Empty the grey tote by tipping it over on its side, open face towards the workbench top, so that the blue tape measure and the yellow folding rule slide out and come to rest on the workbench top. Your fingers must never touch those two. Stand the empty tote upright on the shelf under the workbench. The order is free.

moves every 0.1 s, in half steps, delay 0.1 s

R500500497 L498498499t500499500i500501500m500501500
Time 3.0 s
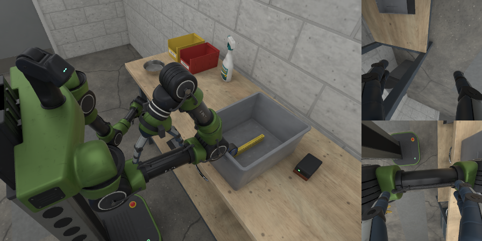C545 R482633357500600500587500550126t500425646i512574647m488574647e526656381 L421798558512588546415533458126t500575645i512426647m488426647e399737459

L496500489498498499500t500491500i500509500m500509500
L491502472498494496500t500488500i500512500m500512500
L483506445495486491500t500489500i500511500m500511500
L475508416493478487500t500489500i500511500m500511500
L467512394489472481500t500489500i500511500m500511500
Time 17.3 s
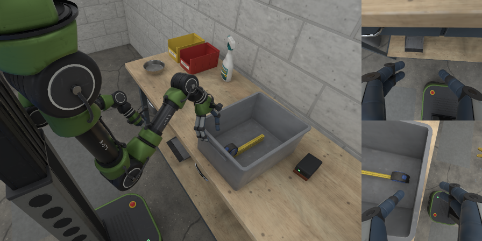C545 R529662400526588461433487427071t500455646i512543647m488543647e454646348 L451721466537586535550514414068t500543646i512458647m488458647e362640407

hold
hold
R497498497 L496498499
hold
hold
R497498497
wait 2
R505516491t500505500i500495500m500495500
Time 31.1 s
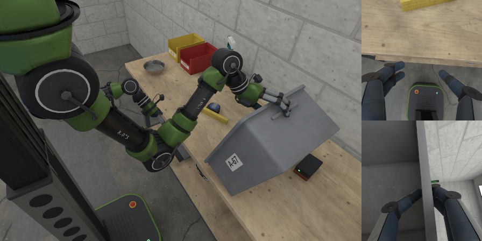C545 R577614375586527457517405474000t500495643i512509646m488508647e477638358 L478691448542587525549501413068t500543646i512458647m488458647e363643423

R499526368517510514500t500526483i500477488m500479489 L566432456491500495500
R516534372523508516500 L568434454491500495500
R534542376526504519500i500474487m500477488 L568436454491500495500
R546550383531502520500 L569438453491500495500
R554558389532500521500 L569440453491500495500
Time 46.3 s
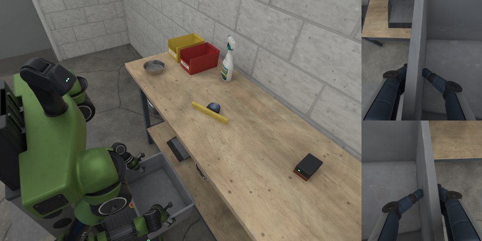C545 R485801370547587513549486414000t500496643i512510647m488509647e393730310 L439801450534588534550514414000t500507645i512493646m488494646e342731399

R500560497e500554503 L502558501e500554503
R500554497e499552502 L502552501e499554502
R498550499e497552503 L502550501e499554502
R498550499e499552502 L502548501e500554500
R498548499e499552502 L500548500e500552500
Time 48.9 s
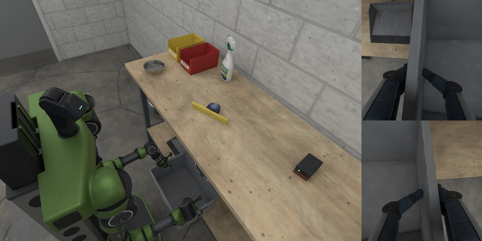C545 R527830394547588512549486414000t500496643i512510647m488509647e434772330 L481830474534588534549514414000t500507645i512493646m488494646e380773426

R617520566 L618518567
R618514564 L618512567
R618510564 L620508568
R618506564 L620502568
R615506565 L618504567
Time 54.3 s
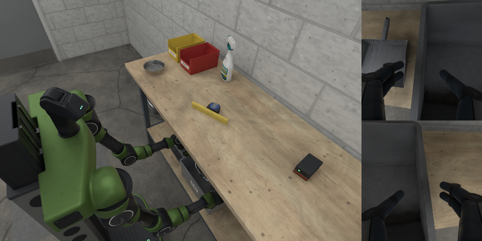C545 R567832417555582517548486414072t500455645i512544646m488544646e474767352 L521831498542582539551514415072t500545646i512456647m488456646e419767449

R402446444514500473500 L400448445514500473500
R394470440513500477500 L394470440513500477500
R391486438511500483500 L391484438510500485500
R389494436505500491500 L391494438
R389498436499502502500 L390498439499500502500
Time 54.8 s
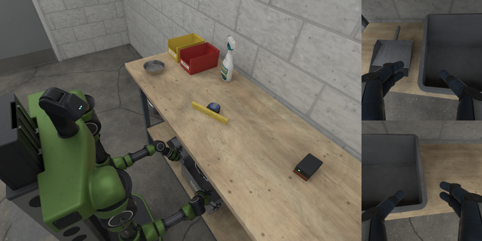C545 R547823405567570525546487412072t500455645i512544646m488544646e445773336 L501822486554570546553513416072t500545646i512456647m488456646e390773432

R391498438492500514500 L390498439492500514500
R394498440486500524500 L394498440486500524500
R402496444482500532500 L402498444482500532500
R414498451481500533500 L414498451482498535500
R435498463483502530500 L434498464483498530500
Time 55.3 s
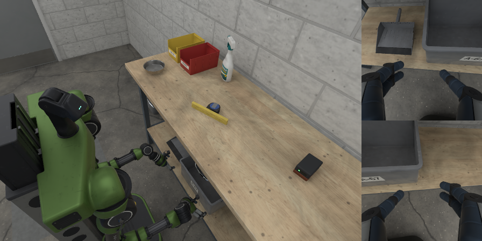C545 R524822392557580519548486413072t500455645i512544646m488544646e426771326 L478822473545580540551514415072t500545646i512456647m488456646e372771421

R459500475487502523500 L456498475488500521500
R477500487 L477500487493500512500
hold
hold
hold
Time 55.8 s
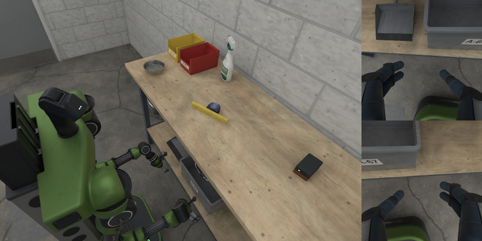C545 R517822388547587512549486414072t500455645i512544646m488544646e423770325 L470822468535587534550514414072t500545646i512456647m488456646e369770419

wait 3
R502500501 L501500498
hold
L503500500
hold
hold
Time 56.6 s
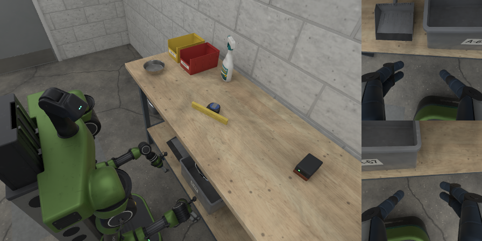C545 R517822388547587512549486414072t500455645i512544646m488544646e424770325 L471822468534587534550514414072t500545646i512456647m488456646e369770420

hold
hold
hold
hold
hold
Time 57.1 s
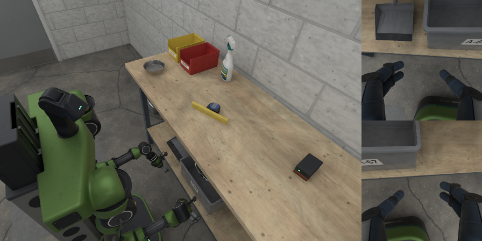C545 R517822388547587512549486414072t500455645i512544646m488544646e424770325 L471822468534587534550514414072t500545646i512456647m488456646e370770420

hold
hold
hold
hold
hold
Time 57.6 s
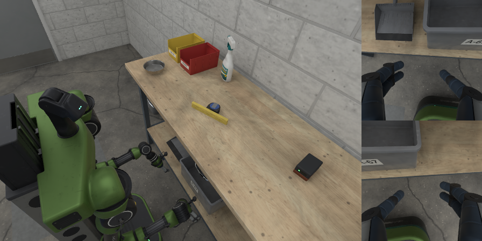C545 R517822388547587512549486414072t500455645i512544646m488544646e424770325 L471822468534587534550514414072t500545646i512456647m488456646e370770420

done
